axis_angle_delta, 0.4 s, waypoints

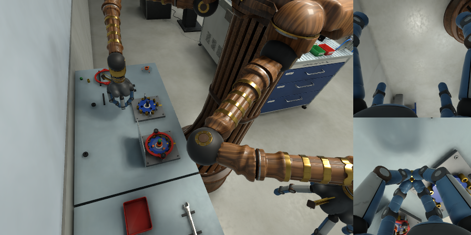R 582 -177 939, 2 0 -100, -97 23 -2, 9, tips 0 -15 178, 14 0 178, 1 13 178, -15 0 178. L 212 687 1111, 0 0 -100, 50 -87 0, 195, tips 0 110 179, 110 0 179, 0 -110 179, -110 0 179. Base. Camera 744 600 1763, -37 -53 -77, -87 48 9

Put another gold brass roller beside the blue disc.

right position: -8.9 -2.8 -0.8; rotation: -0.03 0.07 1.00 11.1; gripper: 0.0; thumb: 0.0 1.2 -0.7; index: -1.8 0.0 -1.0; middle: 0.0 -1.9 -1.1; ring: 1.8 0.0 -1.0
left position: 0.0 -0.1 0.0; rotation: 0.91 -0.41 0.03 0.1
base: 0.0 0.0 0.0
